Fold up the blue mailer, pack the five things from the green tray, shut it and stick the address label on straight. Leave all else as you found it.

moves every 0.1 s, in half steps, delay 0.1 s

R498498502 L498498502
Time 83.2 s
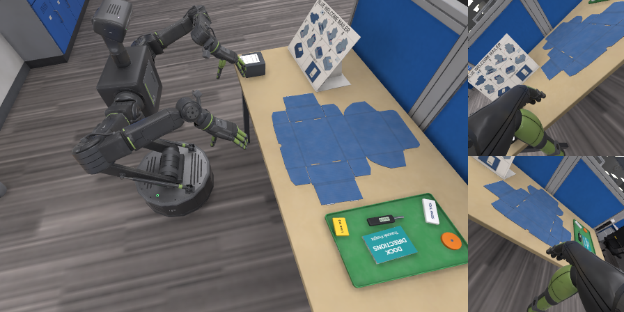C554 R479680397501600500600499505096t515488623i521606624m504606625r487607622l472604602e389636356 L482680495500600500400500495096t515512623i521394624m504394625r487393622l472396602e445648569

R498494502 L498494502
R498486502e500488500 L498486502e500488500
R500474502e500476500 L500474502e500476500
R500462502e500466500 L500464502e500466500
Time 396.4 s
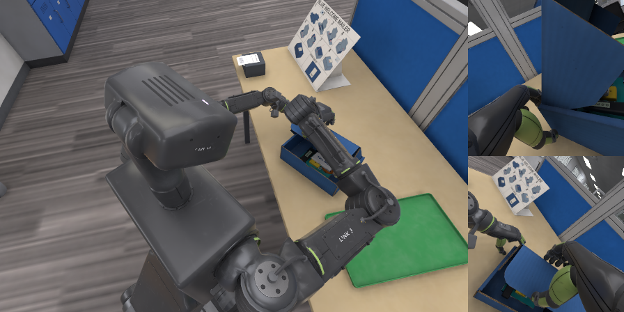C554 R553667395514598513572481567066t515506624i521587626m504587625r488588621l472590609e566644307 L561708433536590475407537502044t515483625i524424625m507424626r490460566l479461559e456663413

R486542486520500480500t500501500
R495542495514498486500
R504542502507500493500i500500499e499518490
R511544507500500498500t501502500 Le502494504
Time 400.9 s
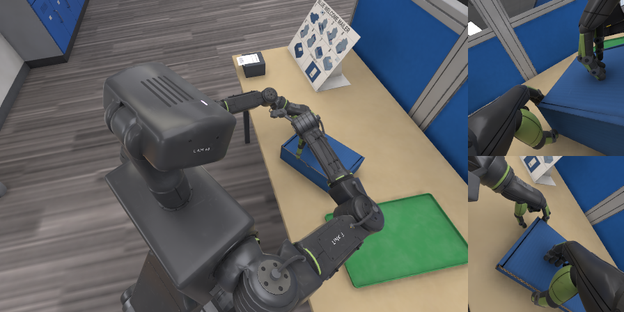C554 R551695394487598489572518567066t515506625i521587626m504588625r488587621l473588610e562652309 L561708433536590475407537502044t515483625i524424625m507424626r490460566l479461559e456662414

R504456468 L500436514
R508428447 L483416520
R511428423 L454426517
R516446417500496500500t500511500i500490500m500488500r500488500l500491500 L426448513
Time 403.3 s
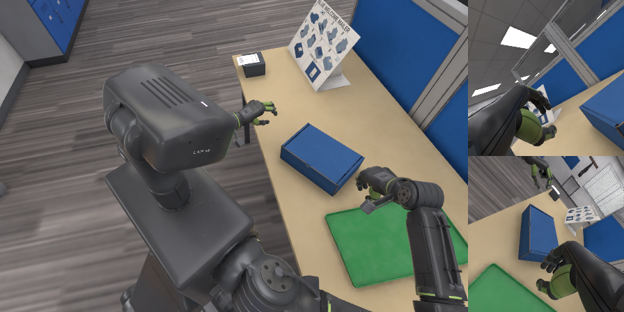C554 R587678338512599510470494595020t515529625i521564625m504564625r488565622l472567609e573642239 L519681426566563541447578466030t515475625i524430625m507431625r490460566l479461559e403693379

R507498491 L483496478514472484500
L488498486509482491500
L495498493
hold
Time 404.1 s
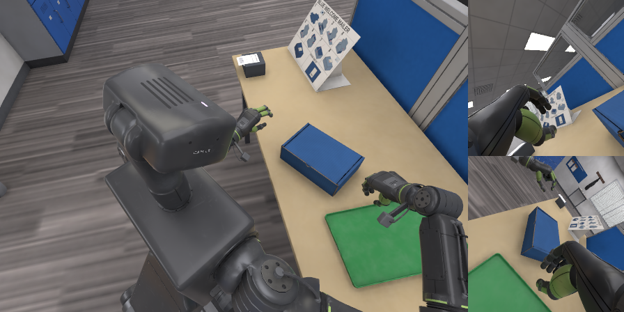C554 R590678336513599511464494593020t515529625i521564625m504564625r488565622l472567609e573642239 L516680423564553555459585465030t515475625i524430625m507431625r490460566l479461559e409700359

L498500502
hold
hold
hold
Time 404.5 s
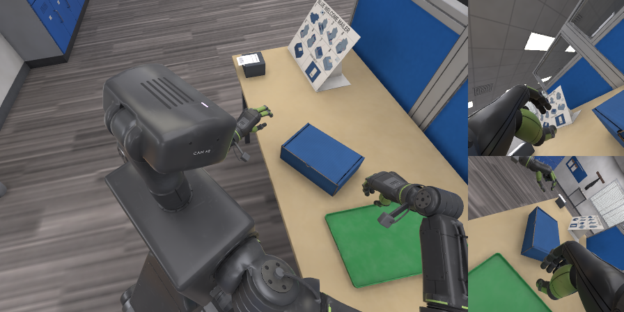C554 R590678336513599511464494593020t515529625i521564625m504564625r488565622l472567609e573642239 L516680423564553555459585465030t515475625i524430625m507431625r490460566l479461559e409700359

Rt500499500i500502501
Rt500492501i501511502m500506501r500496498
Rt499477502i502523502m501519502r501483486l503489495
Rt500466500i502535499m502530502r502476468l507474479
Rt500467497i502528498m502531500r502480452l506474464
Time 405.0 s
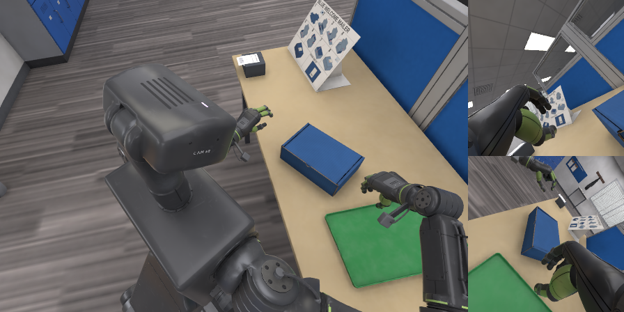C554 R590678335513599511464494593061t515508627i523588628m504582628r489547606l476553603e573642239 L516680423564553555459585465030t515475625i524430625m507431625r490460566l479461559e409700359

Ri501518496m502524497l504485460
Rr500500482
Rr500500495l500501487
Rm500502500
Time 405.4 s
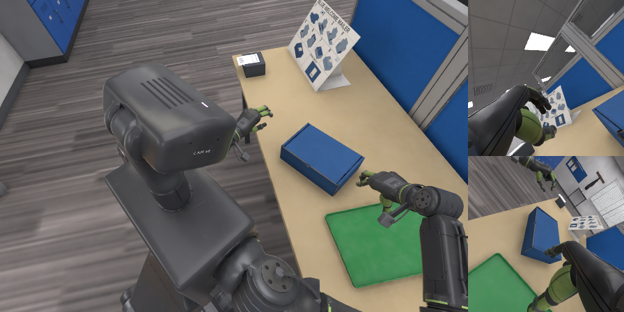C554 R590678335513599511464494593096t515488623i523601626m506606625r490539570l479538563e573642239 L516680423564553555459585465030t515475625i524430625m507431625r490460566l479461559e409700359

Rr500500498l500501497
hold
Rl500500499
Rr500501499 B500501500
B500504498
Rr500501499 B500510496
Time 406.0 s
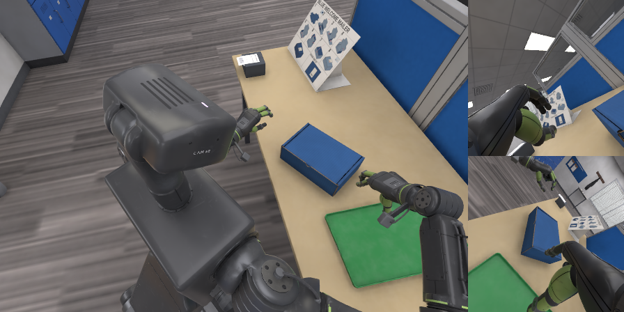C554 R590678336512599511464494593096t515488623i523601626m506607625r490539568l479539560e572642239 L516680423564553555459585465030t515475625i524430625m507431625r490460566l479461559e409700360

Rr500501499 B500516494
B500521493
B500526491
B499531488
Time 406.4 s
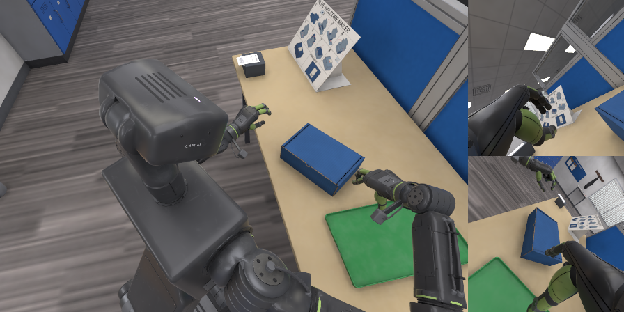C554 R585678339513599511466494594096t515488623i523601626m506607625r490540567l479539560e565642243 L513680428565553554459585466030t515475625i524430625m507431625r490460566l479461559e404700368

B499536486
B500540485
B500545484
B500549482
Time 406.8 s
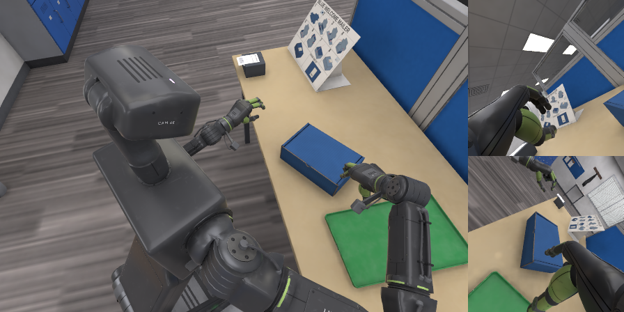C554 R576678345513599511470494595096t515488623i523601626m506607625r490540566l479539560e551642251 L508680437567553551457585468030t515475625i524430625m507431625r490460566l479461559e396700383

B500554480
L496498502 B500557479
B500560478
B500563477
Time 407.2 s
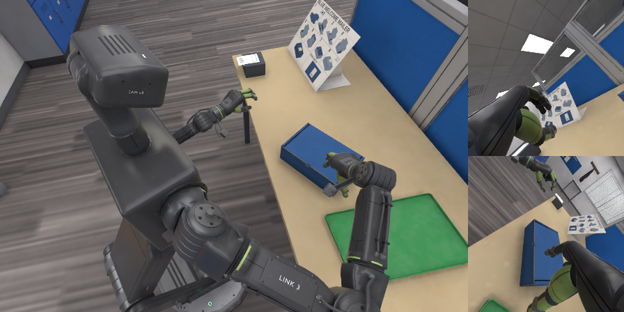C554 R563678357514599510475494597096t515488623i523601626m506607625r490540566l479539560e532642264 L501680452570553547455585471030t515475625i524430625m507431625r490460566l479461559e385700406

B501565476
B501567475
B500569474
B500571473
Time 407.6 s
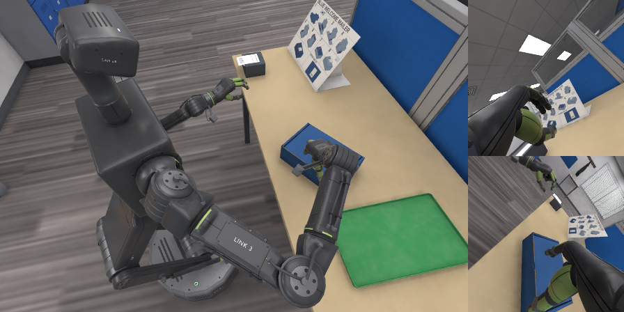C554 R548678371515599509483494598096t515488623i523601626m506607625r490540566l479539560e510642281 L493680471574553542453585474030t515475625i524430625m507431625r490460566l479461559e374700433

B501571473
B501572474
B500572474
B500572473
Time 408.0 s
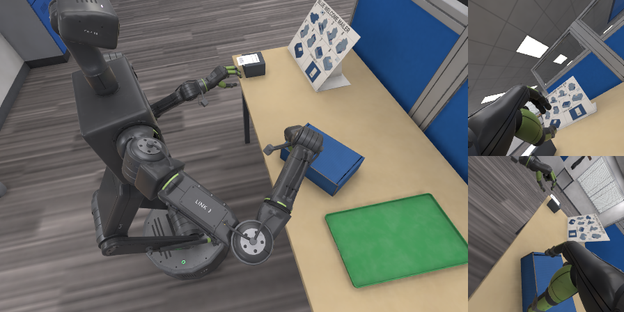C554 R533678387515599507491494599096t515488623i523601626m506607625r490540566l479539560e488642302 L487680491577553536451585478030t515475625i524430625m507431625r490460566l479461559e365700464

B501570474
B501570474
B500568475
B500566475
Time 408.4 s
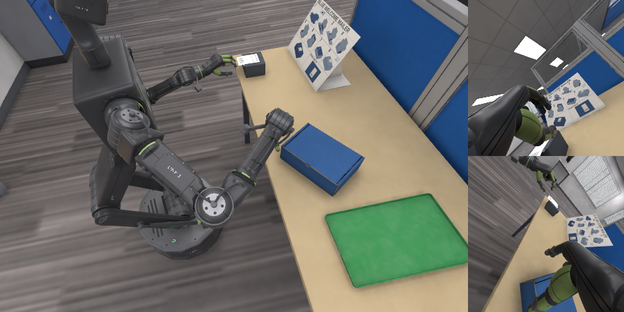C554 R520678405516599506499494600096t515488623i523601626m506607625r490540566l479539560e468642323 L482680512579553529450585482030t515475625i524430625m507431625r490460566l479461559e359700495

B500563477
B500561478
B500558479
B500554480
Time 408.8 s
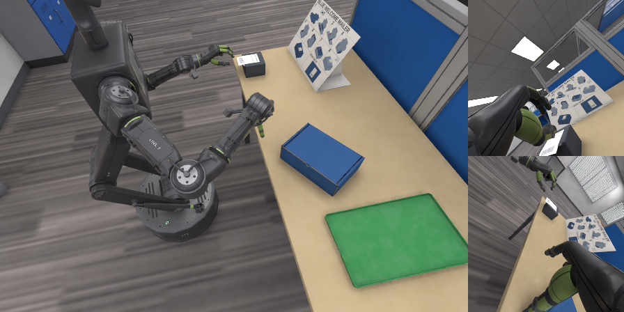C554 R510678421516599505506494600096t515488623i523601626m506607625r490540566l479539560e452642343 L479680531581553524449585485030t515475625i524430625m507431625r490460566l479461559e355700521

B500550481
B500546483
B500542484
B500537486
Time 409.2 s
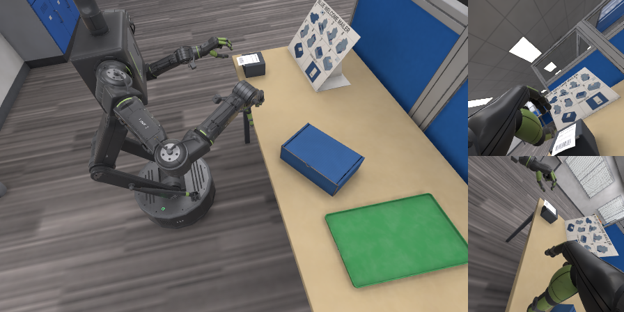C554 R502678435516599504511494599096t515488623i523601626m506607625r490540566l479539560e441642358 L478680546582553519448585488030t515475625i524430625m507431625r490460566l479461559e354700542

B500532488
B500527490
B500523492
B500517494
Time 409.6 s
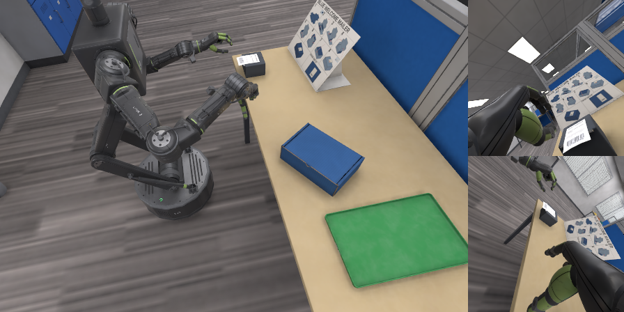C554 R498678443517599503515494599096t515488623i523601626m506607625r490540566l479539560e435642368 L478680556583553516447585490030t515475625i524430625m507431625r490460566l479461559e353700555

B500511496
B500506497
hold
hold
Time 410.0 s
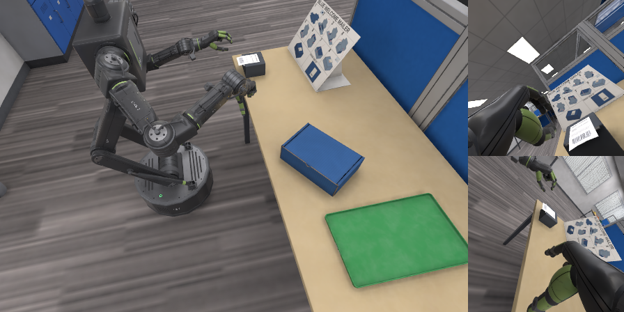C554 R497678446517599503516494599096t515488623i523601626m506607625r490540566l479539560e433642371 L478680559583553515447585491030t515475625i524430625m507431625r490460566l479461559e353700558

hold
hold
hold
L493528493
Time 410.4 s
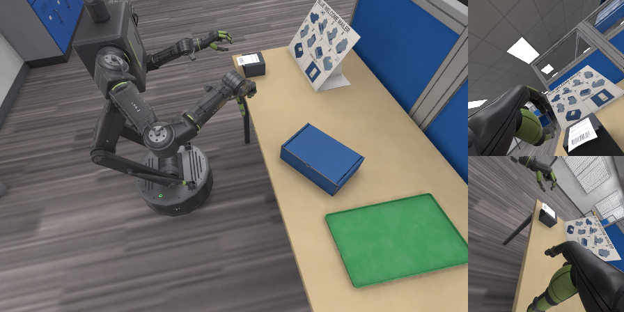C554 R497678446517599503516494598096t515488623i523601626m506607625r490540566l479539560e433642371 L478680558583553515447585491030t515475625i524430625m507431625r490460566l479461559e353700558

L488556480500502500500
L487566476500504498500
L488560478
L491538489498502500500
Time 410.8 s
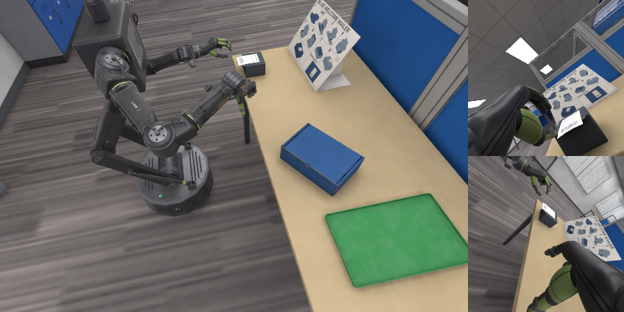C554 R497678446517599503516494598096t515488623i523601626m506607625r490540566l479539560e433642371 L476692554584553514448585492030t515475625i524430625m507431625r490460566l479461559e348701545

L496512498
hold
hold
hold
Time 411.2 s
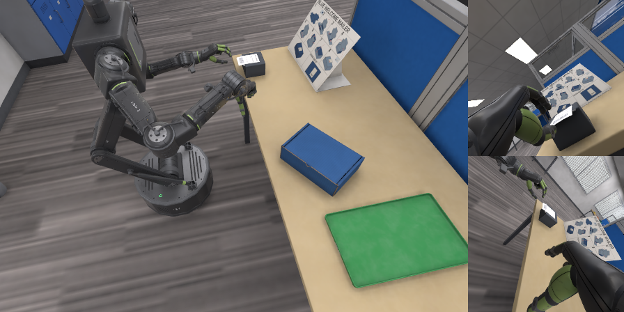C554 R497678446517599503516494598096t515488623i523601626m506607625r490540566l479539560e433642371 L476695553584553513448585492030t515475625i524430625m507431625r490460566l479461560e348701544

hold
hold
L500498504
hold
hold
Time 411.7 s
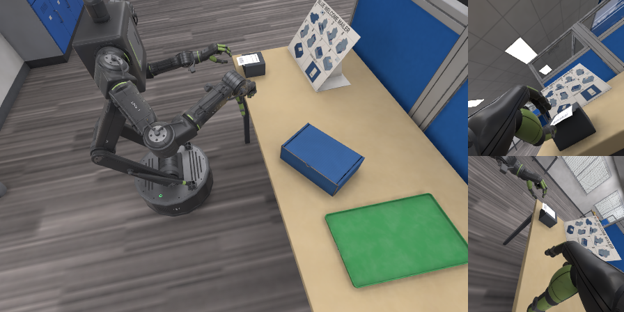C554 R497678446517599503516494598096t515488623i523601626m506607625r490540566l479539560e433642371 L476695553584553513448585492030t515475625i524430625m507431625r490460566l479461560e348701544

hold
L524518505
L549536510
L553528510
L543510507
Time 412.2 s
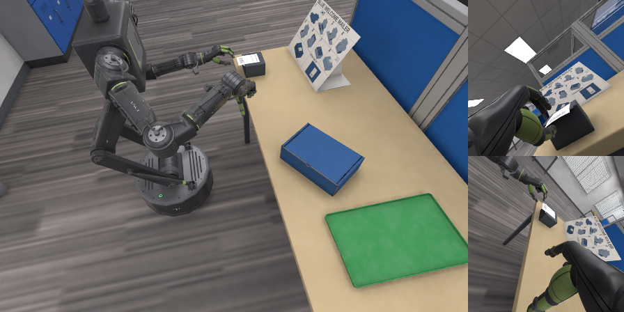C554 R497678446517599503516494598096t515488623i523601626m506607625r490540566l479539560e433642371 L483700554584553513448585492030t515475625i524430625m507431625r490460566l479461560e356703542

L536500506
L531500508
L517500506
L504498502
